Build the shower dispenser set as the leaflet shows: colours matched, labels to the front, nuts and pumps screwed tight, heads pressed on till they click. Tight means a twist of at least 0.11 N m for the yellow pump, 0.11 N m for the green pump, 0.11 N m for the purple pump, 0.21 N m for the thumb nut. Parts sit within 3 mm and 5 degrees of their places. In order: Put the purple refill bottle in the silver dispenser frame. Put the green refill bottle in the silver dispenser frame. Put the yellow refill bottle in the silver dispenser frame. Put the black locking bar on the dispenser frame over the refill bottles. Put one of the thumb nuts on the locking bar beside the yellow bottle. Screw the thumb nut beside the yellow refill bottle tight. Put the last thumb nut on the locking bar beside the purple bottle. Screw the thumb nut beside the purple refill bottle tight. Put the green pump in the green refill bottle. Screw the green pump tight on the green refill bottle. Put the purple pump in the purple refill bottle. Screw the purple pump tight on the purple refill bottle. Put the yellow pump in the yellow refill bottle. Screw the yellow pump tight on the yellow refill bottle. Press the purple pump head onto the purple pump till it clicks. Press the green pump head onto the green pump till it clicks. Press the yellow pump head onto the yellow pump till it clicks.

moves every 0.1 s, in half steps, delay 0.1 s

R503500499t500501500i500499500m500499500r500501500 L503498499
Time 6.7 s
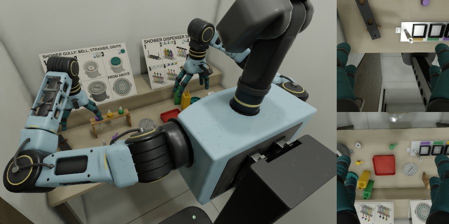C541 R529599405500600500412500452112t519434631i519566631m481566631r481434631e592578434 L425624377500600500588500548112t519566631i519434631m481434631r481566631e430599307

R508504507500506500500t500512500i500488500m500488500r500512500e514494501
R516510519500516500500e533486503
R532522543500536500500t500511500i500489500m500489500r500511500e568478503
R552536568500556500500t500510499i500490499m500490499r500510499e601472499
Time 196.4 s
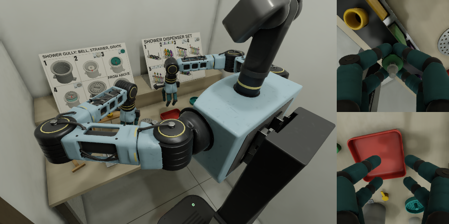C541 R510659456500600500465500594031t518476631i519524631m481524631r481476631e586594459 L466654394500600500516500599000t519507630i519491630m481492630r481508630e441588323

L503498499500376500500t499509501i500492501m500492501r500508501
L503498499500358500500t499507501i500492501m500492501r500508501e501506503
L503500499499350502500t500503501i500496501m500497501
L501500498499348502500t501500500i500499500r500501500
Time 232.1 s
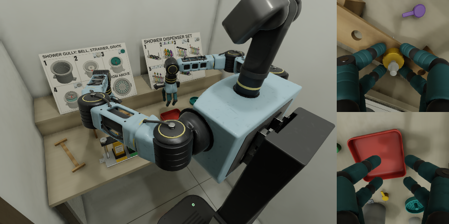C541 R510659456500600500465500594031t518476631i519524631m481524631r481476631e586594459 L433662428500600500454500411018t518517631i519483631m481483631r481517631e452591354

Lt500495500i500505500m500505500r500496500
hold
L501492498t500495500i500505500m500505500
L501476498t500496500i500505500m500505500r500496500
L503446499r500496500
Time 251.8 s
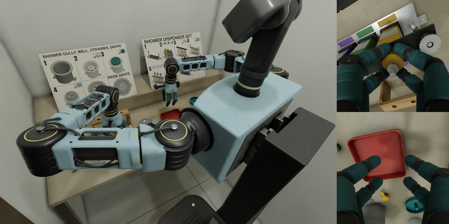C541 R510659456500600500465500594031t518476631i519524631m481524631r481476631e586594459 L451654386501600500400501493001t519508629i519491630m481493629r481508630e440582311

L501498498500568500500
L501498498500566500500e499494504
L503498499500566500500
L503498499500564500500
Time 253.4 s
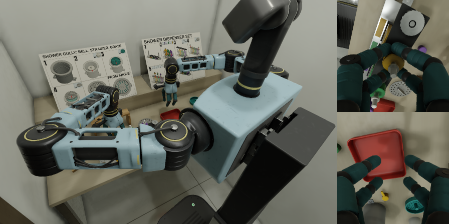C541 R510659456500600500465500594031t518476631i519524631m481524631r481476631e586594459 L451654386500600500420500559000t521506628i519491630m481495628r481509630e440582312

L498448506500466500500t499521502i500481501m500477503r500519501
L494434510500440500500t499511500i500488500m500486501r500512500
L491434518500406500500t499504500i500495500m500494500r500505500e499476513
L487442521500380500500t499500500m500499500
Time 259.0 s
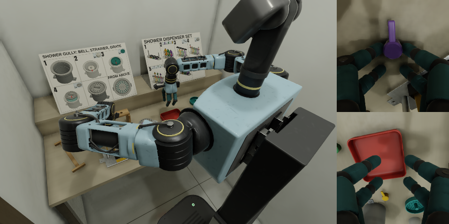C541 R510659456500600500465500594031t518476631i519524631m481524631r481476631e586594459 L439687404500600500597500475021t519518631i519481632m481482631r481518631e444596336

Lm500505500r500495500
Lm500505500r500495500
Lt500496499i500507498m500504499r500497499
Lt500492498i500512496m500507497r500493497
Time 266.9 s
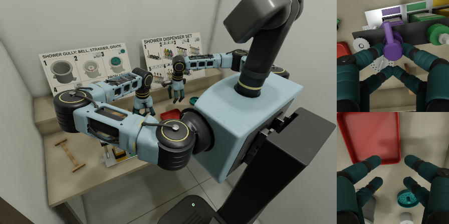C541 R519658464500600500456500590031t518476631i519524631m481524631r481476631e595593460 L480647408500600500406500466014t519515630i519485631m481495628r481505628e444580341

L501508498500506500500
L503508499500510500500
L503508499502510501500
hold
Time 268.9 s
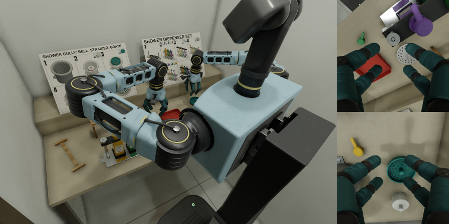C541 R545659485500600500457500590031t518476631i519524631m481524631r481476631e617590459 L496639413500600500401500517034t519525631i519475631m481476631r481524631e449575350

L644560544501618498500e585534607
L633566540501608498500
L616566533503594499500
L587556524503570499500
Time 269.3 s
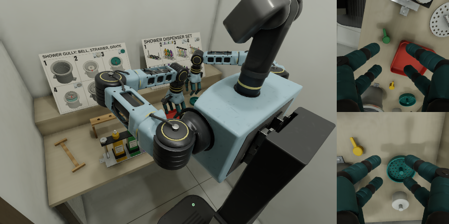C541 R546659485500600500457500590031t518476631i519524631m481524631r481476631e617590459 L518648420500600499429500570034t519525631i519475631m481475631r481525631e461580367

L559544515503548499500
L531528508
L513516501503512499500
hold
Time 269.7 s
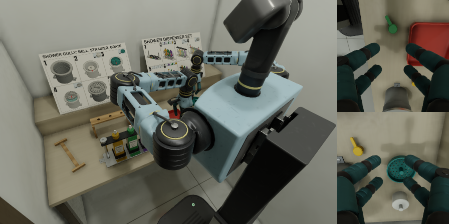C541 R546659485500600500457500590031t518476631i519524631m481524631r481476631e616590459 L527654423500600499450500586034t519525631i519475631m481475631r481525631e470584374

L501502498
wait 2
L501506498
L500514496
L500530496
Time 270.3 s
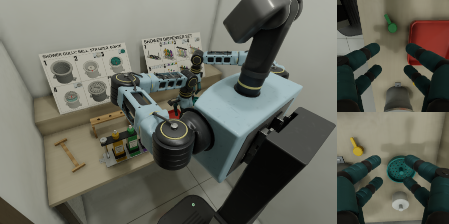C541 R545659485500600500457500590031t518476631i519524631m481524631r481476631e616590459 L527655423500600500451500587034t519525631i519475631m481475631r481525631e470585374

L500542496
L499552497
L501556498
L501558496
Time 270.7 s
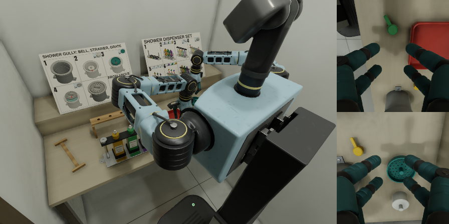C541 R545659485500600500457500590031t518476631i519524631m481524631r481476631e616590459 L527660423500600500451500587034t519525631i519475631m481475631r481525631e471588374

L500558496
L500560496e510524502
L500560496
L499560497
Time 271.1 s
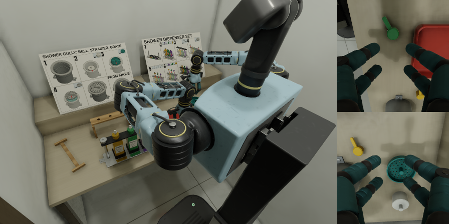C541 R545659485500600500457500590031t518476631i519524631m481524631r481476631e616590459 L528670423500600500451500587034t519525631i519475631m481475631r481525631e472593374

L500558496
L499558497
L499556497
L501546498
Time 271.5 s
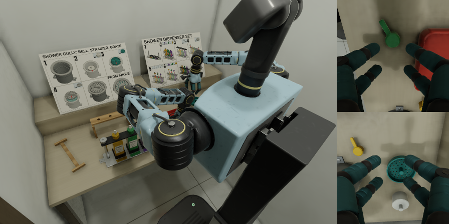C541 R545659485500600500457500590031t518476631i519524631m481524631r481476631e616590459 L527678423500600500451500587034t519525631i519475631m481475631r481525631e474597375

L501534496
L501520496
hold
hold
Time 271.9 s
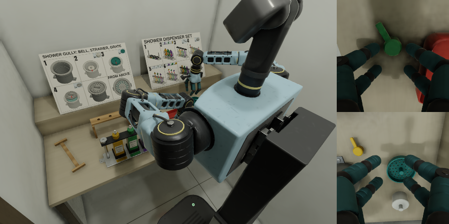C541 R545659485500600500457500590031t518476631i519524631m481524631r481476631e616590459 L528686423500600500451500587034t519525631i519475631m481475631r481525631e476600375

L499500497
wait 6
L500498496t500495500i500505500m500505500r500495500
hold
L500498494m500505500
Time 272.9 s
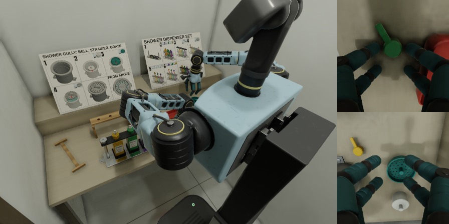C541 R545659485500600500457500590031t518476631i519524631m481524631r481476631e616590459 L527686423500600500451500587033t519524631i519475631m481475631r481525631e476601374

Lt500495500i500505500m500505500r500495500
Lt500495500i500504500m500505500r500495500
L499500497i500504500m500505500r500495500
Lt500501500i500499500m500505500r500495500
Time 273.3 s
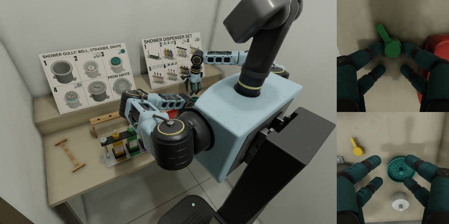C541 R545659485500600500457500590031t518476631i519524631m481524631r481476631e616590459 L528686422500600500451500587022t519518631i519480631m481482631r481518631e476601374

Lm500505500r500495500
Lm500505500r500495500
Lt500499500i500502500m500501500r500499500
Lt500495499i500507498m500504498r500496498
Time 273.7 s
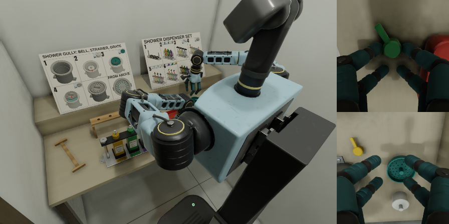C541 R545659485500600500457500590031t518476631i519524631m481524631r481476631e616590459 L527686422500600500451500587024t519519631i519479631m481487631r481514631e476601374

L499496497t500491497i500512496m500509496r500492496
L499490497t500490497i500515495m500511495r500489495
L498478499
L500460500
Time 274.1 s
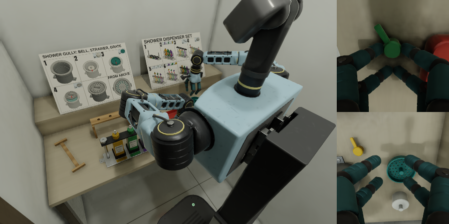C541 R545659485500600500457500590031t518476631i519524631m481524631r481476631e616590459 L527686423500600500451500587020t519517631i519481631m481494628r481507628e476600374

L501440498
L501420498
L499406497e484450502
L499400497e486444503
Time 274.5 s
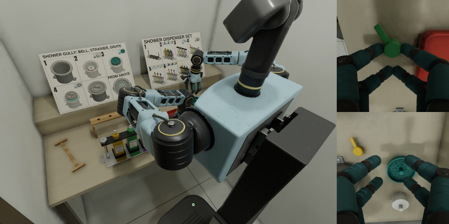C541 R545659485500600500457500590031t518476631i519524631m481524631r481476631e616590459 L527680423500600500451500587019t519517631i519481631m481494628r481506628e474597374

L500398496
L501404496
L499414497
L501434498
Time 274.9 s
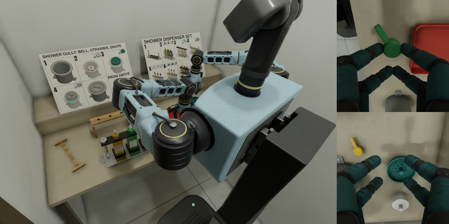C541 R545659485500600500457500590031t518476631i519524631m481524631r481476631e616590459 L527663423500600501450499587019t519517631i519481631m481494628r481506628e471588374

L499454497
L499474497
L500486496
hold
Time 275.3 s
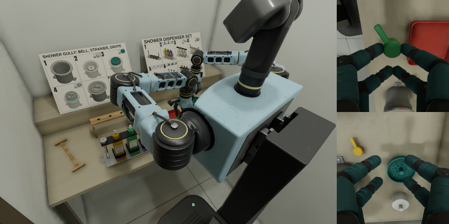C541 R545659485500600500457500590031t518476631i519524631m481524631r481476631e616590459 L527654423500600501451500587019t519517631i519481631m481494628r481506628e470584374

hold
hold
L486492492499494502500
L469484486499486502500
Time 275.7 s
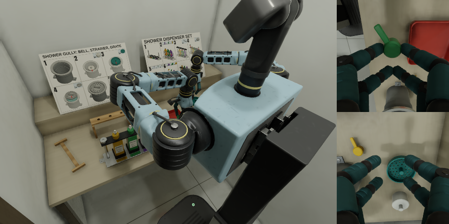C541 R545659485500600500457500590031t518476631i519524631m481524631r481476631e616590459 L527654423500600500451500587019t519517631i519481631m481494628r481506628e470584374

L436468472500470500500
L407454459500454500500
L379442447500440500500e416466415
L362436441498432499500e415460400
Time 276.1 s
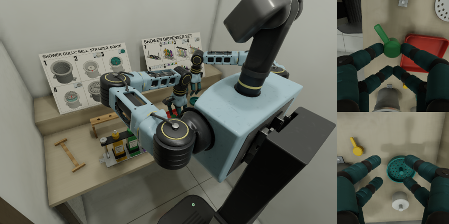C541 R546659485500600500457500590031t518476631i519524631m481524631r481476631e616590459 L517649419500600500437500578019t519517631i519481631m481494628r481506628e463582369

L353438437498426499500
L347444435498424499500
L343458435497422501500
R501498498 L341472435497422501500
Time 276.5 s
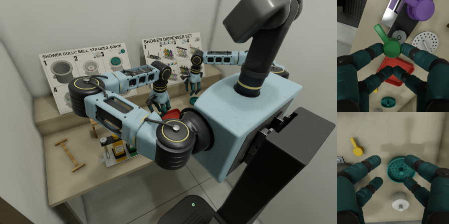C541 R545659485500600500457500590031t518476631i519524631m481524631r481476631e617590459 L495640411500600500413500548019t519517631i519481631m481494628r481506628e450577352

L351492436497426501500e462496384
L368506441497434501500
L402514455499450502500
L435516468499466502500
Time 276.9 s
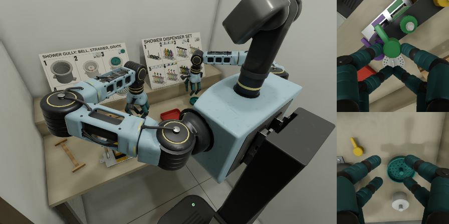C541 R545659485500600500457500590031t518476631i519524631m481524631r481476631e617590459 L472638402501600500401501512019t519517631i519481631m481494628r481506628e442576333

L465512480
hold
hold
L499500497500498500500
